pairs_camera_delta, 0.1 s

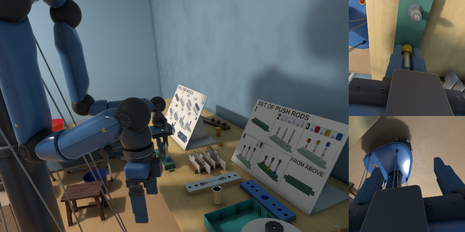R -66 209 603, 10 95 30, -13 32 -94, 94. L -54 160 1194, 10 95 31, 94 -19 29, 20. Base. Camera 573, -10 -95 -31

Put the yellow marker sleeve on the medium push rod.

R: position x=+0 y=+0 z=+0 | L: position x=+0 y=+6 z=+2 rotation rx=+0.0 ry=+0.0 rz=-0.2 grip=-19 | base forward=+0 left=+0 turn_left=+0.0
